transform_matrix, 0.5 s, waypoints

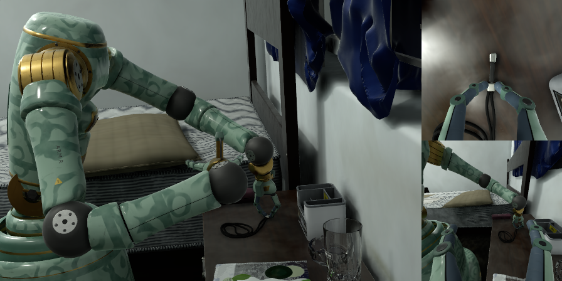R 369 -130 244, -8 99 -7, 100 8 -1, 83, tips 0 -50 96, 0 49 97. L 492 162 11, 8 15 -99, 87 -50 0, 7, tips 0 9 97, 0 -9 97. Camera 355 -1179 552, 1 97 -25, 100 -3 -8
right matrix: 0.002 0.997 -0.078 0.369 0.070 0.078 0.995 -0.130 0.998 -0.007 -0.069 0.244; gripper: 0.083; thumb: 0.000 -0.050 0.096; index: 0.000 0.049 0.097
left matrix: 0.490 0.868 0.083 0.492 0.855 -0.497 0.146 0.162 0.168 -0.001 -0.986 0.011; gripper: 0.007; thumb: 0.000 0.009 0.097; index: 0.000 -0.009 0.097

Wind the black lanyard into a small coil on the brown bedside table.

right matrix: 0.001 0.997 -0.078 0.369 0.070 0.078 0.995 -0.130 0.998 -0.007 -0.070 0.245
left matrix: 0.450 0.890 0.075 0.488 0.877 -0.456 0.150 0.164 0.168 -0.002 -0.986 0.013; gripper: 0.000; thumb: 0.000 -0.002 0.091; index: 0.000 0.007 0.089
